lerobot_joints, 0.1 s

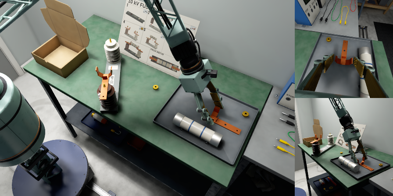R joints 49 54 101 -91 21 -52, 547 -780 58, -1 -54 -84, -100 1 0, 88. Torso joints 231. Base. Camera -73 -871 918, 49 35 -80, 55 -83 -3
{"j1.pos": 48.9, "j2.pos": 53.7, "j3.pos": 101.1, "j4.pos": -91.4, "j5.pos": 21.4, "j6.pos": -51.9, "grip.pos": 50, "t1.pos": 231.0, "forward.pos": 0.0, "left.pos": 0.0, "turn_left.pos": 0.0}

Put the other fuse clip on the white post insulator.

{"j1.pos": 48.9, "j2.pos": 53.7, "j3.pos": 101.1, "j4.pos": -91.4, "j5.pos": 21.4, "j6.pos": -52.0, "grip.pos": 31, "t1.pos": 230.9, "forward.pos": 0.0, "left.pos": 0.0, "turn_left.pos": 0.0}
